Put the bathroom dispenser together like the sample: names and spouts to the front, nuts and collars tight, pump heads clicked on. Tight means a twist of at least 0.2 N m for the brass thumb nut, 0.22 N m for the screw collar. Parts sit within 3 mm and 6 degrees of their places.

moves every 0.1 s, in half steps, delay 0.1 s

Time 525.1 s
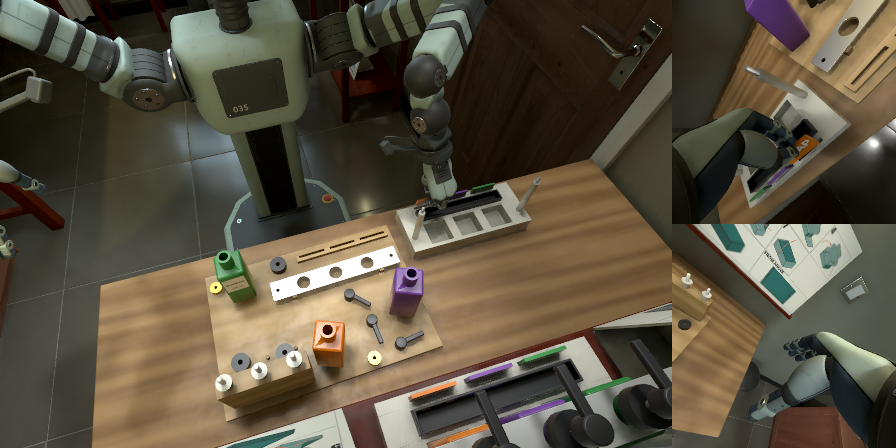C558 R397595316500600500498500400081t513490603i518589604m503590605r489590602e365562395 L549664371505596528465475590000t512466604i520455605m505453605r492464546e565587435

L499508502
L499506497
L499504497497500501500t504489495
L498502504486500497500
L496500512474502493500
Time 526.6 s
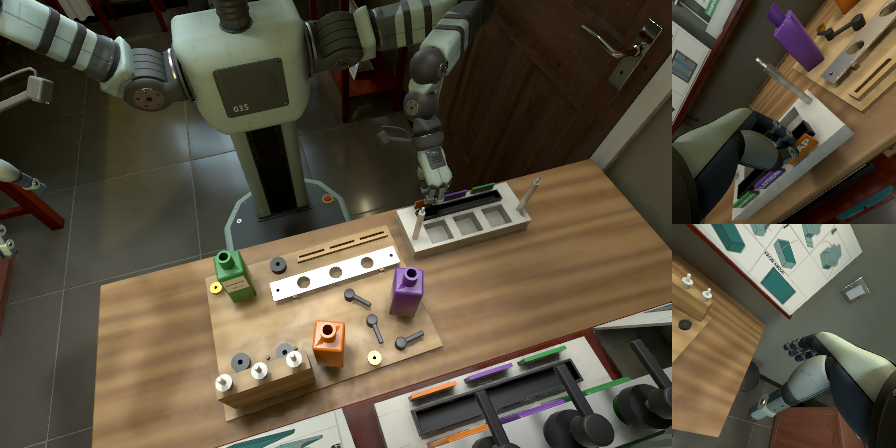C558 R397595316500600500498500400081t513490603i518589604m503590605r489590602e365562395 L549667373504599490466510594000t513466603i520455605m505454604r492464546e574608456

hold
L499502502
L497504501t502491497i499505498m500504498
L499504502t501497499i500502499m500501499
L498504504t500501500i500499500m500499500
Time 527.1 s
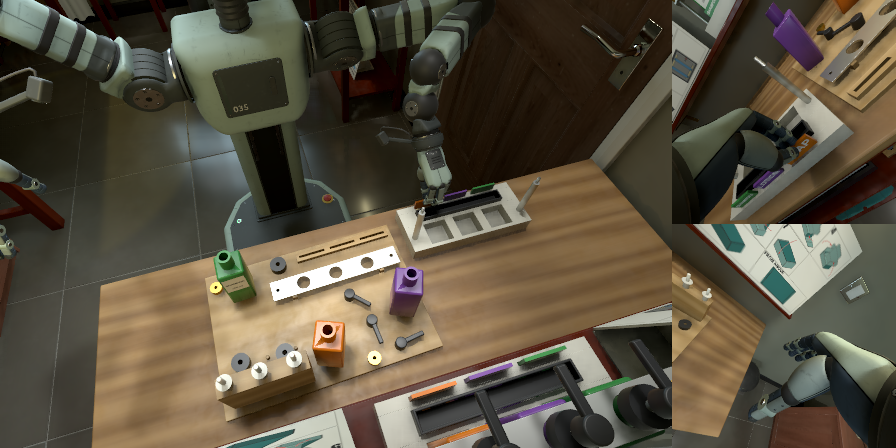C558 R397595316500600500498500400081t513490603i518589604m503590605r489590602e365562395 L549668373504599490466511594000t513467603i520455605m505454604r492464546e574608456

hold
Lt500501500i500499500m500499500
Lt500501500i500499500m500499500
Lt500503500i500497500m500497500
Lt500503500i500496500m500496500
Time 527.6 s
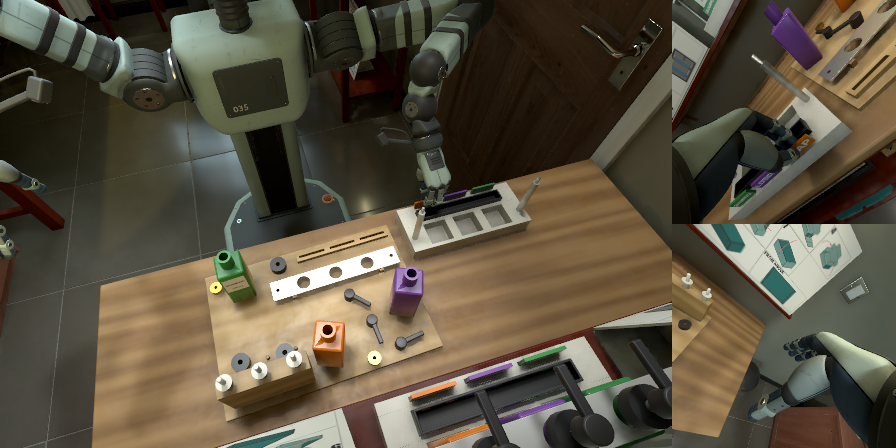C558 R397595316500600500498500400081t513490603i518589604m503590605r489590602e365562395 L549669374504599490466511594004t513469604i520453605m506452605r492464546e574609456

Lt500503500i500495500r500501503
Lt500503500r500501504
L499494502m500499500r500501505
L499480502i500499500r500501505
L499460502t500503501i500497501m500497501r500501504
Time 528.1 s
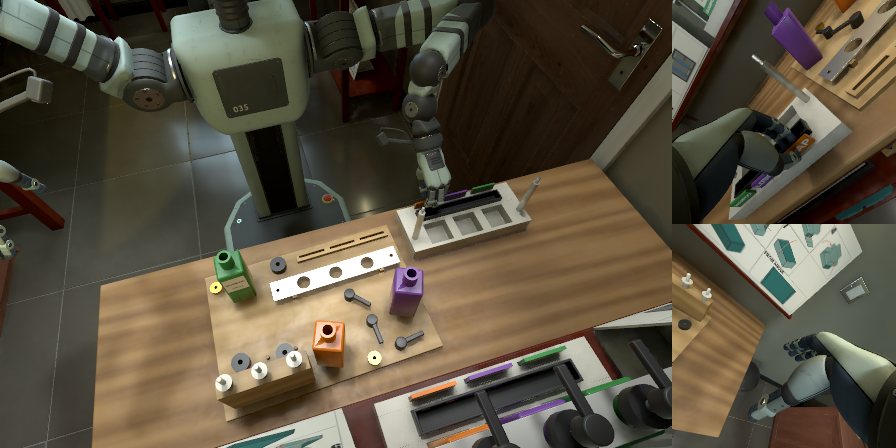C558 R397595316500600500498500400081t513490603i518589604m503590605r489590602e365562395 L549668374504599490466511593012t512473604i520448605m506448605r492465550e574609456

L499436502t500507501i500494501m500494501r500501503
L494418499t500509500i500491500m500491500r500501502
L474416489503506499500t500511500i500490500m500489500
L448430478503512499500t500509500i500491500m500491500
L423452465503520499500
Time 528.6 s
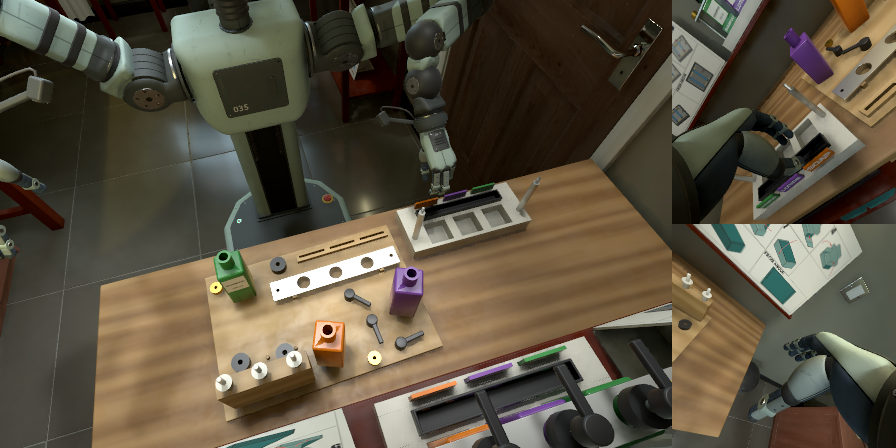C558 R398595317500600500498500400081t513490603i518589604m503590605r489590602e365562395 L546650372504599491469510594034t512483604i520437606m506437605r492466555e570595453

L407474459504524497500e463424432
L399484455504526497500
L399486455504526500500
L399486455504526502500
L399484455502526501500
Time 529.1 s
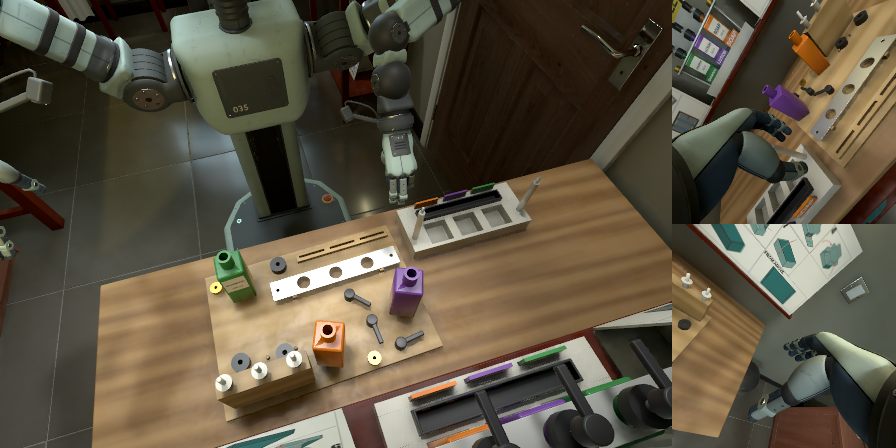C558 R397595316500600500498500400081t513490603i518589604m503590605r489590602e365562395 L521644361504600494490507599042t512488604i520433606m506433605r492466555e558577435

L401484456502526501500
L403484457502526501500
L403486457502526501500e446486434
L401486456502526501500e444490435
L403486457502526501500e442492438
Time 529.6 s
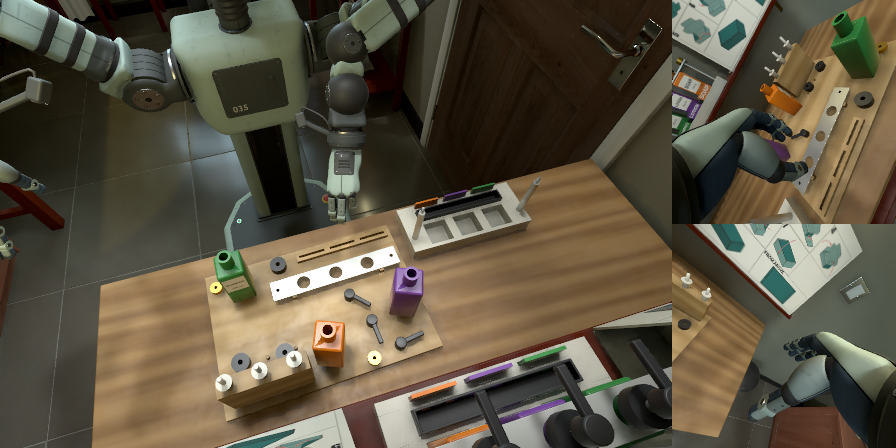C558 R397595316500600500498500400081t513490603i518589604m503590605r489590602e365562395 L498641350502600495511505599042t512488604i520433606m506433605r492466555e546571421

L403484457502526501500e438496441
L403484457502526501500
L401486456502526501500
L402486454502526501500
L404486455504526502500
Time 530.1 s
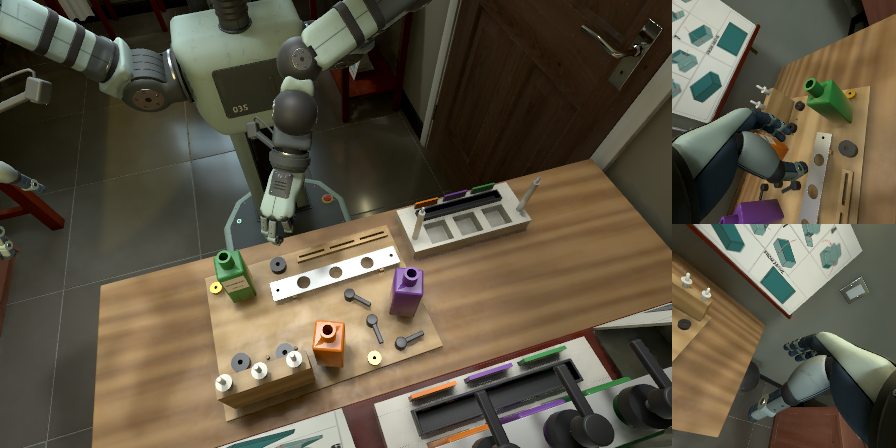C558 R397595316500600500498500400081t513490603i518589604m503590605r489590602e365561395 L469637336502600498536502593042t512488604i520433606m506433605r492466555e525570404

L412486461502524501500
L423488467502520501500
L443496475499516502500
L464504483499510502500
L483508494
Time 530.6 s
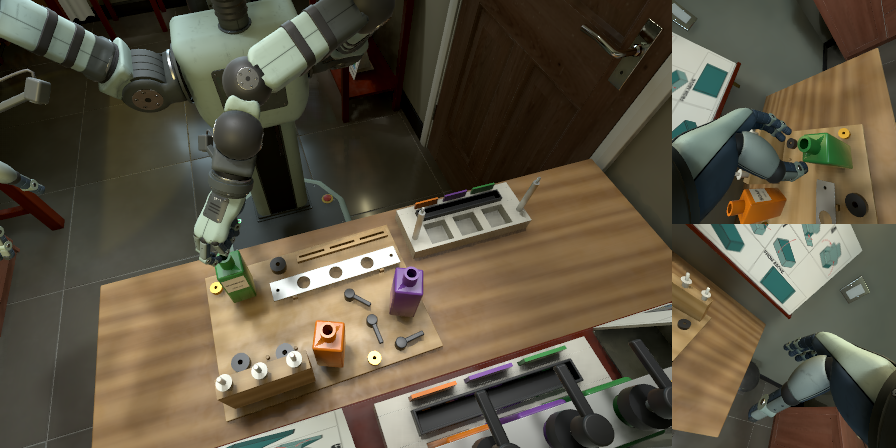C558 R397595316500600500498500400081t513490603i518589604m503590605r489590602e365561395 L449635327501600500553500585042t512488604i520433606m506433605r492466555e510572396

L496506500
L501504503500500500500
hold
hold
hold
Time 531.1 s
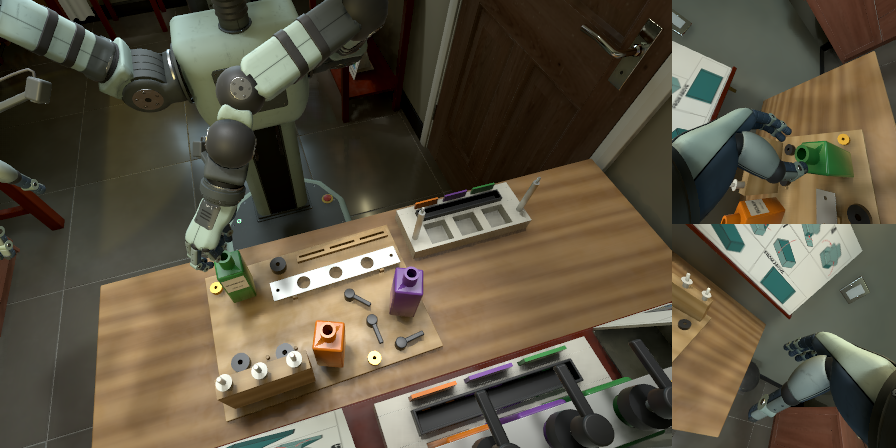C558 R397595316500600500498500400081t513490603i518589604m503590605r489590602e365561395 L447637326501600500554500584042t512488604i520433606m506433605r492466555e509573395

hold
hold
L505498503
hold
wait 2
L504512505t500498500i500502500m500502500
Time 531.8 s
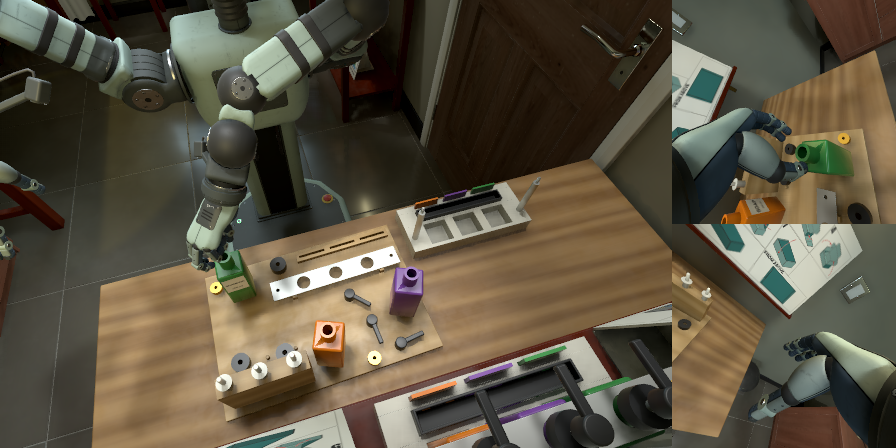C558 R397595316500600500498500400081t513490603i518589604m503590605r489590602e365561395 L448637326501600500554500584042t512488604i520433606m506433605r492466555e510573395

L506526505t500497500
L507534504t501492499i500504499m500504499r500500499
L504530502t500497500m500503500r500500501e507520486
L501522503t500496500i500506500m500505500
L500514504t500497500m500504500r500500501
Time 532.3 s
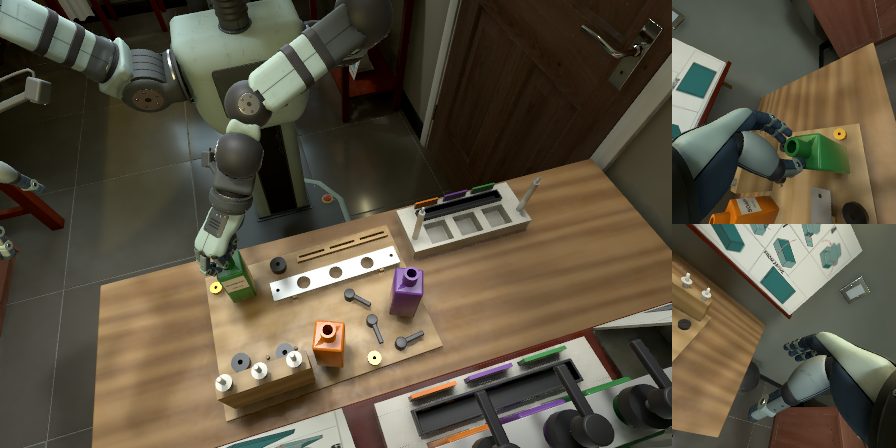C558 R397595316500600500498500400081t513490603i518589604m503590605r489590602e365562395 L449644327501600500553500584031t513482604i520438605m506438605r492466556e512576393

Li500504500m500505500
Lt500497500i500506500m500505500
L502498501t500497500m500505500
Lt500497500i500505500m500505500
Lt500501500i500502500m500505500
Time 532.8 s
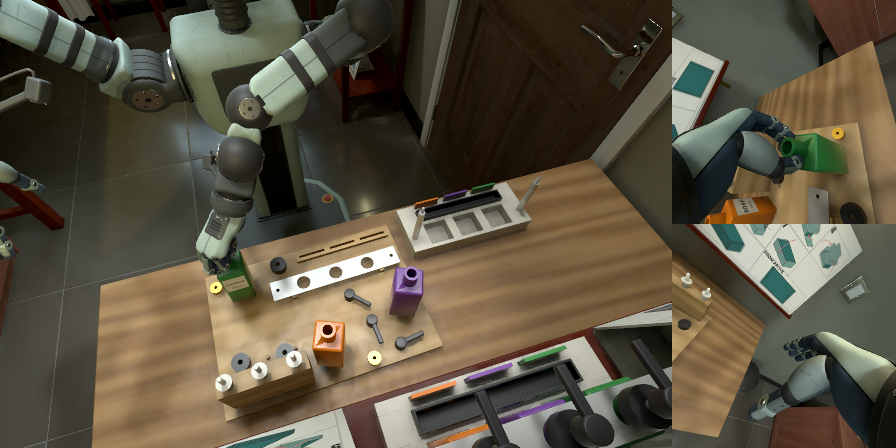C558 R397595316500600500498500400081t513490603i518589604m503590605r489590602e365562395 L449645327501600500554500584021t513479604i520445606m506445605r492466556e512577393

Lt500499500m500501500
Lt500493499i499504499m500502499r500500499
Lt501487497i499506498m500503498r500500497
Lt501489497i499505498
Lt501489497i499506498m499505498
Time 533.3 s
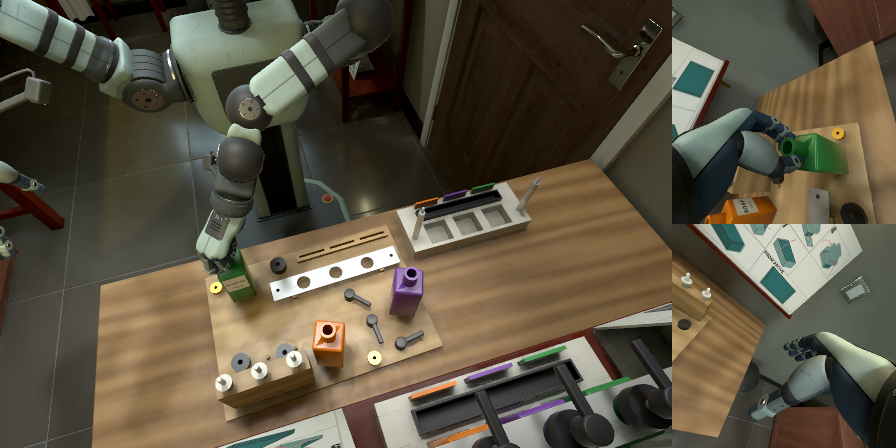C558 R397595316500600500498500400081t513490603i518589604m503590605r489590602e365562395 L449645327501600500554500584019t513478604i520446605m506446605r492466554e512577393

Li499507498r500500498
Lr500500498
Lr500500498
Lt501489497r500500498
L503488504i499508498m500505498r500500498
L506470505499498502500t501488497r500500498
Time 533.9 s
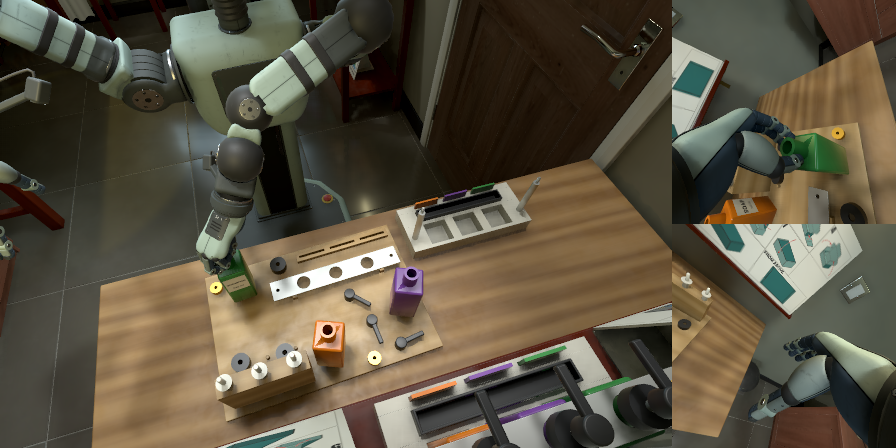C558 R397595316500600500498500400081t513490603i518589604m503590605r489590602e365562395 L449644327501600500554500584018t513477604i520446605m505447605r492466550e512576393

L522452514497486501500r500499498
L547444527498470499500
L569454540500454500500t501487497
L587472549500440500500t501486496m500506498r500499499
L599486553500434500500i499508498
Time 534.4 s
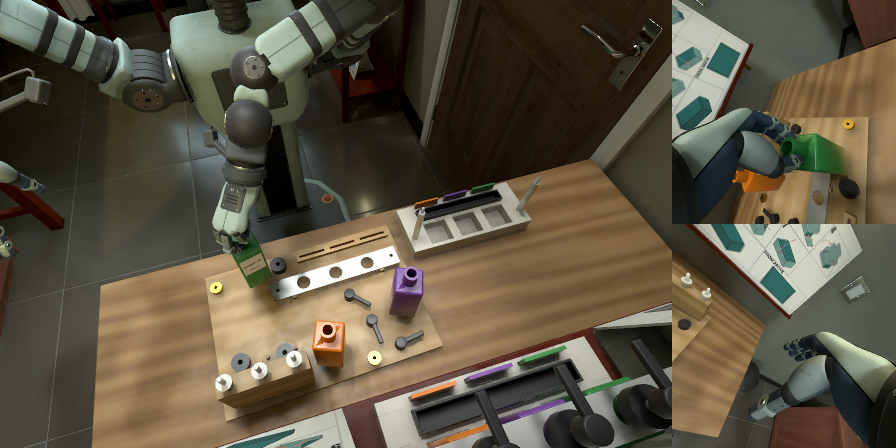C558 R397595316500600500498500400081t513490603i518589604m503590605r489590602e365562395 L462634334500600499525501597018t513477604i520446605m505447605r492465548e518568403

L601492552500432500500
L601494552501432498500i498509497r499499499e522480536
L600494554501432498500
L598494555500432500500
L600494554501432498500e500474543
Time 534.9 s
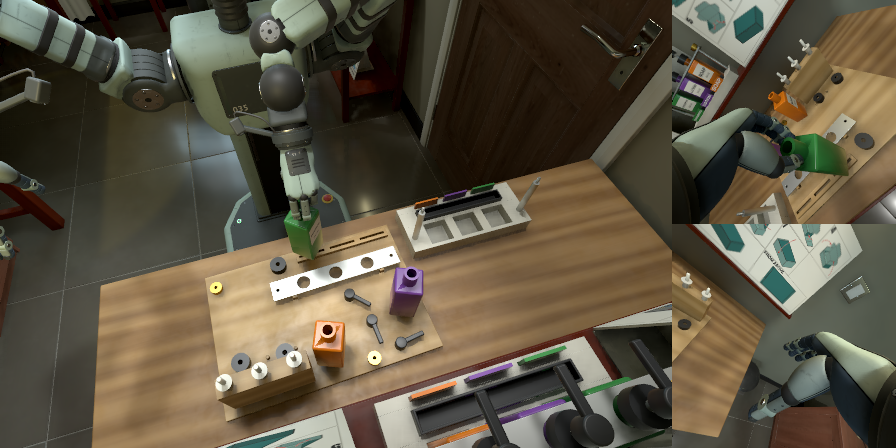C558 R397595316500600500498500400081t513490603i518589604m503590605r489590602e365562395 L488632347500600499465501594018t513477604i520447605m505447605r491464547e524562414

L600494554501432498500e495474545
L600494556501432498500e491474545
L598494555500432500500e487476543
L599494553500432500500e484478539
L600494551500432500500e483482534
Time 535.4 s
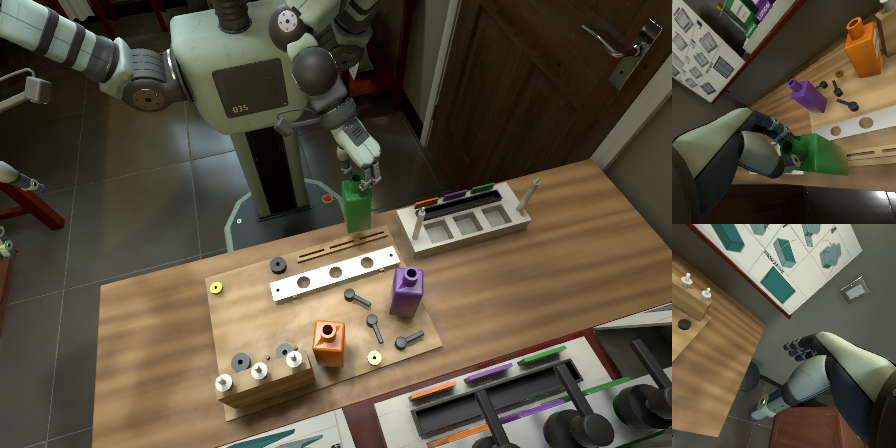C558 R397595316500600500498500400081t513490603i518589604m503590605r489590602e365562395 L514631361500600499417501556018t513477604i520447605m505447605r491464547e522555426

L600494551500434500500e488488523
L601494545503434499500e486492513
L604494533503434499500e481496497
L607494519501432498500e470500480
L612494506498432499500e472508459
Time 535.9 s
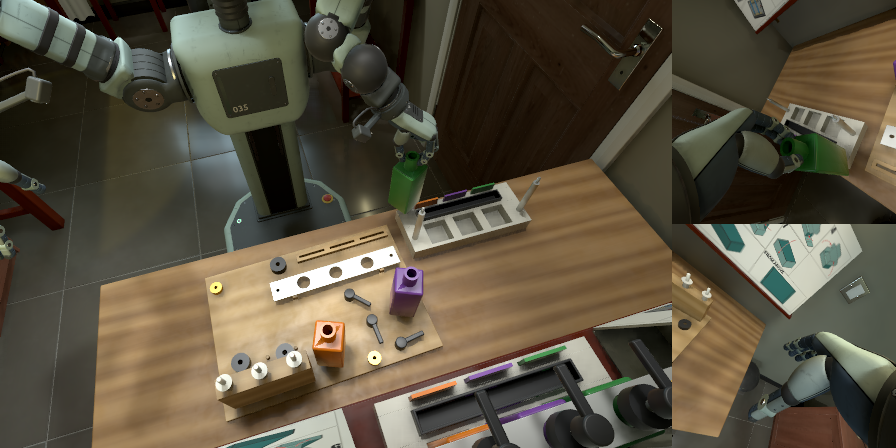C558 R397595316500600500498500400081t513490603i518589604m503590605r489590602e365562395 L538630370500600500400500505018t513477604i520447605m505447605r491464547e519553429

L613494495500434500500e476518438
L615494492500436500500e481532418
L616494490501436498500e488548406
L616496490501434498500e497570393
L608500491499438497500e512590389
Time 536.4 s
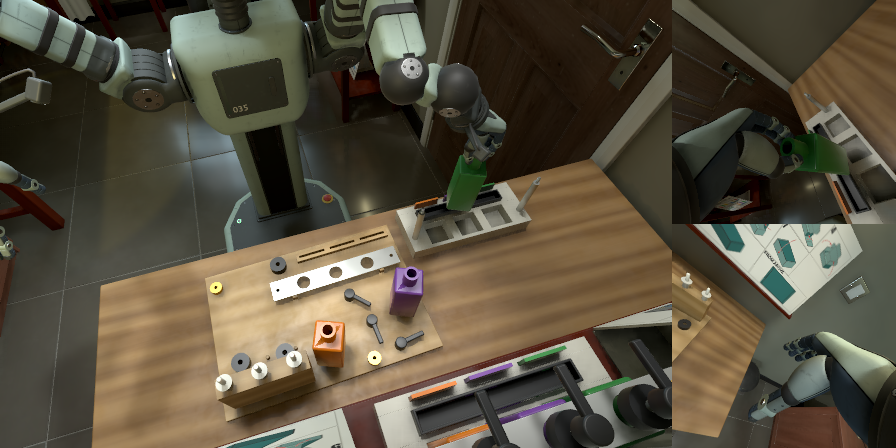C558 R397595316500600500498500400081t513490603i518589604m503590605r489590602e365561395 L570628368499600500418500443018t513477604i520447605m505447605r491464547e514563407

L598508492499444497500e526610397
L575514494499458497500
L547520497498476499500
L522520500498488499500
L509514505
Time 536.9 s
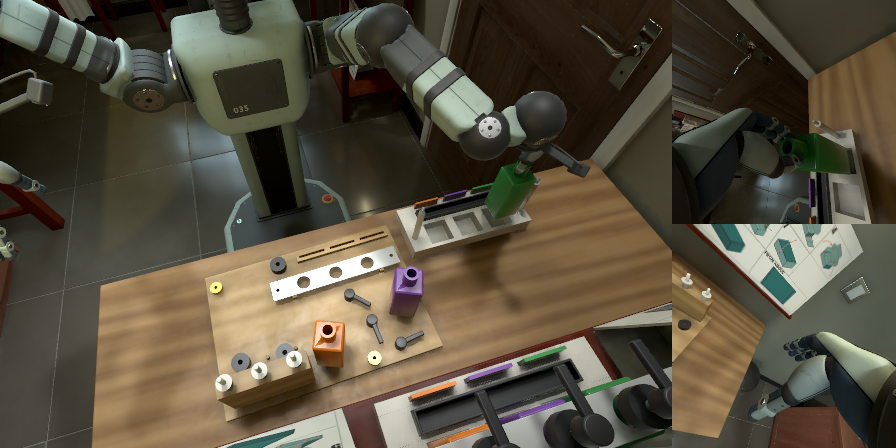C558 R397595316500600500498500400081t513490603i518589604m503590605r489590602e365562395 L587633366500600500441500419018t513477604i520447605m505447605r491464547e520583390

L503508504
L500506504500498500500
L499506502
hold
hold
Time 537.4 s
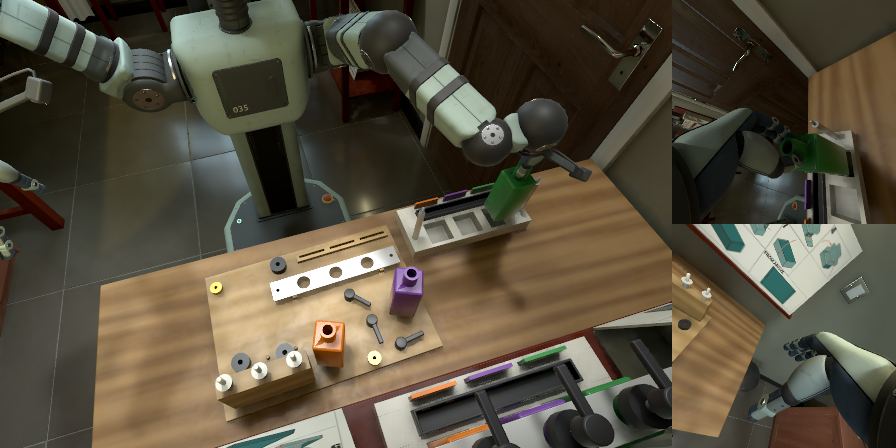C558 R397595316500600500498500400081t513490603i518589604m503590605r489590602e365562395 L587635366500600500442500419018t513477604i520447605m505447605r491464547e521584390

hold
hold
hold
L498500504
hold
hold
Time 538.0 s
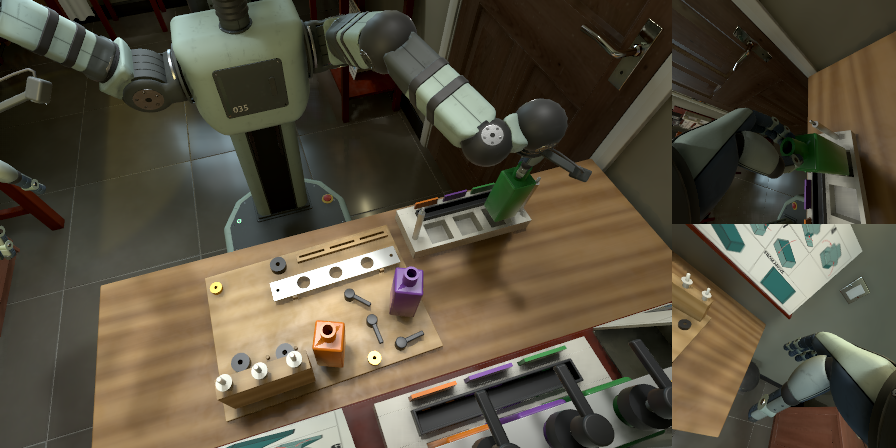C558 R397595316500600500498500400081t513490603i518589604m503590605r489590602e365562395 L587635366500600500442500419018t513477604i520447605m505447605r491464547e521584390

hold
L498510504498502499500
L498520504499502497500
L498520504
L499516502e499500502
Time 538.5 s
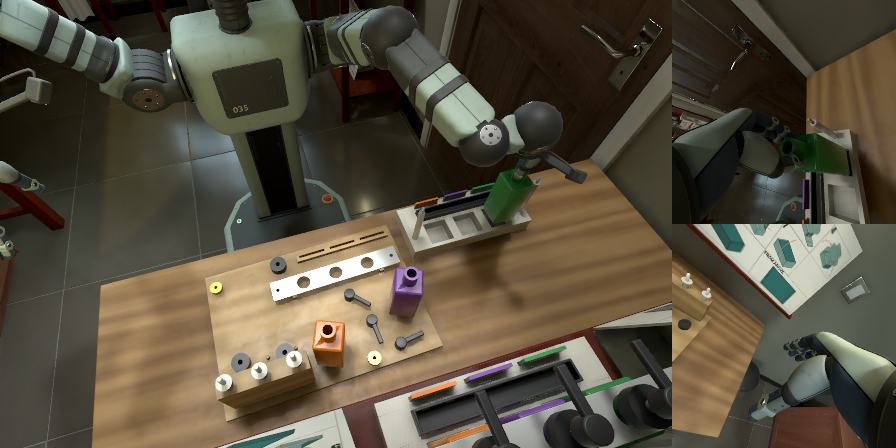C558 R397595316500600500498500400081t513490603i518589604m503590605r489590602e365562395 L587637366501600499441500419018t513477604i520447605m505447605r491464547e522583391

L499514502e500500504
L499512502
hold
hold
hold
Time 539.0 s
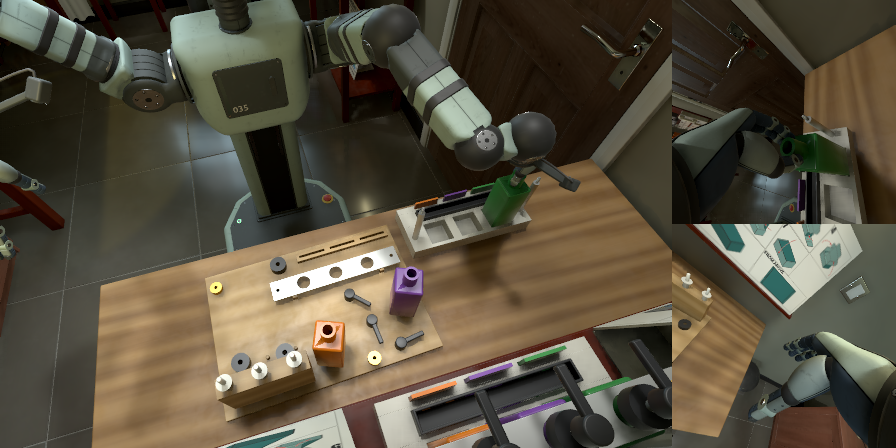C558 R397595316500600500498500400081t513490603i518589604m503590605r489590602e365562395 L587640366501600500441500419018t513477604i520447605m505447605r491464547e522583391

L498508504
L499516502t500489497i499506498m500504498
L501518503t500496499i500502499m500501499
L502516501t500501500i500499500m500499500
L499512502502500501500
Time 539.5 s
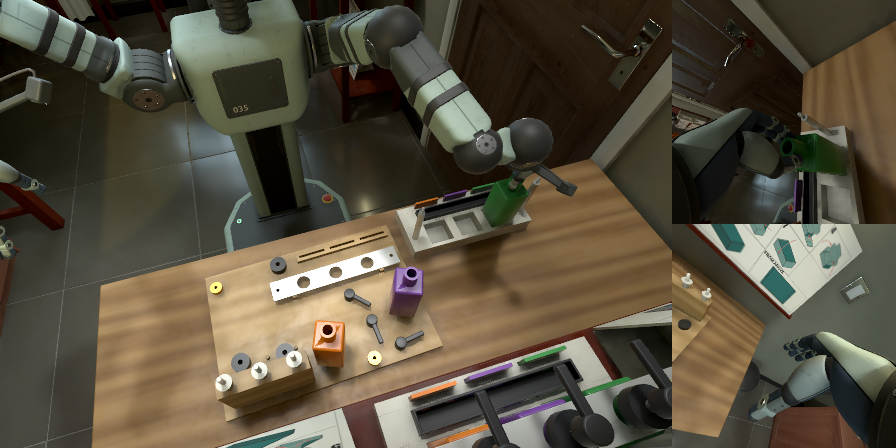C558 R397595316500600500498500400081t513490603i518589604m503590605r489590602e365562395 L587644365501600499441500419020t512478604i520445605m505446605r491464547e524584391

L499508502t500501500i500499500m500499500
hold
Lt500503500i500497500m500497500
Lt500506500i500492500m500492500r500501502
Lt500506500m500492500r501502505
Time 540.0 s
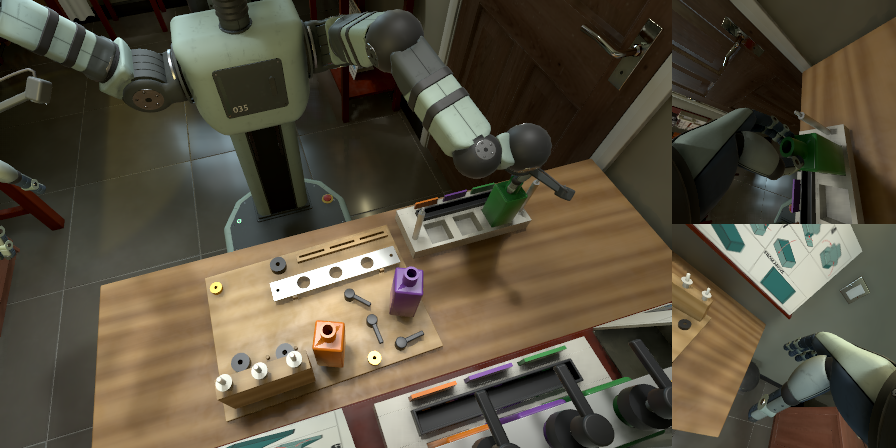C558 R397595316500600500498500400081t513490603i518589604m503590605r489590602e365562395 L587645365501600500441501419027t512481604i520441606m505442605r491464547e524585391

Lr501502506
Lr500501505
L499496502r500500504
L499480502500504500500
L496462500500510500500t501501500i500499500m500498500r500500502
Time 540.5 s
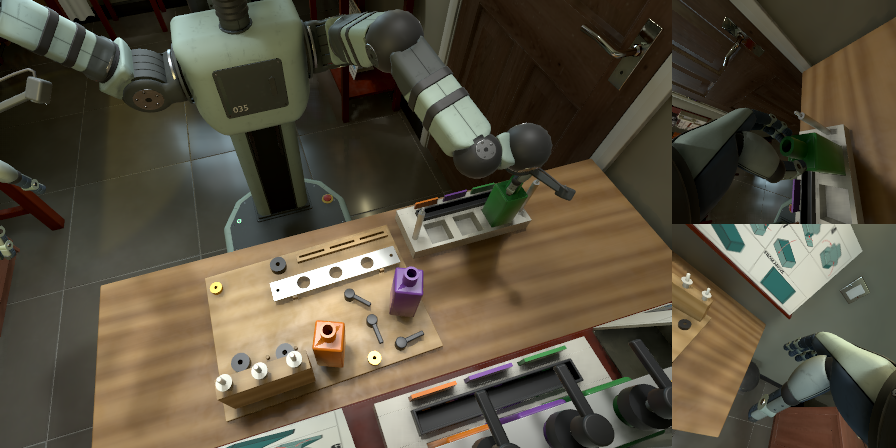C558 R397595316500600500498500400081t513490603i518589604m503590605r489590602e365562395 L587644365501600501440501420036t512485604i520436606m505437605r492466554e523584391

L484450492500526500500t500503500i500497500m500497500
L473450482500546500500t500503500
L465466475500560500500
L463486472500566500500
L464498470500566500500
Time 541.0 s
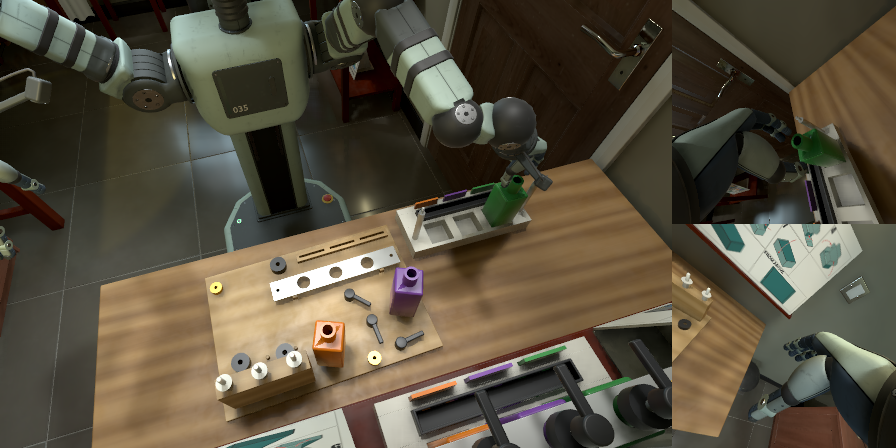C558 R397595317500600500498500400081t513490603i518589604m503590605r489590602e365562395 L580634360501600501413501451042t512488604i520434606m505434605r491466555e518570400

L464500470499566502500
L464500470499568502500
L463498472500568500500
L463498472500566500500
L463500472499566502500
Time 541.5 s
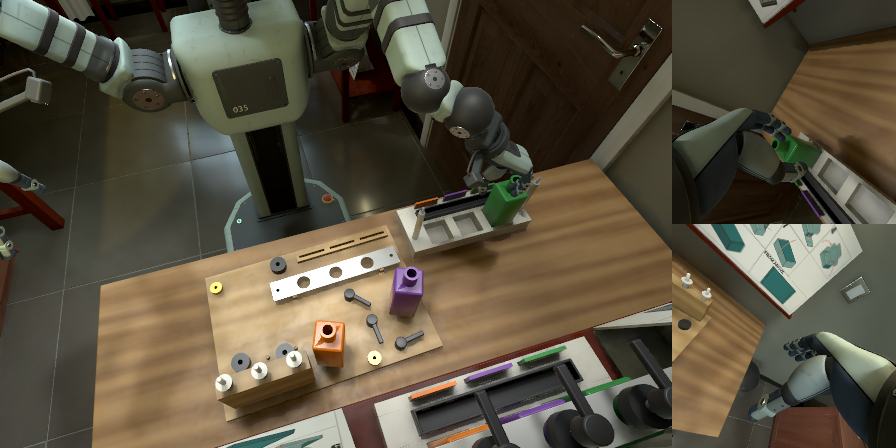C558 R397595316500600500498500400081t513490603i518589604m503590605r489590602e365562395 L571634351502600500400502509042t512488604i520434605m505434605r491466555e517560412

L465500471499568502500
L465498471499568502500
L464498470500568500500
L463498472500566500500
L463500472500566500500
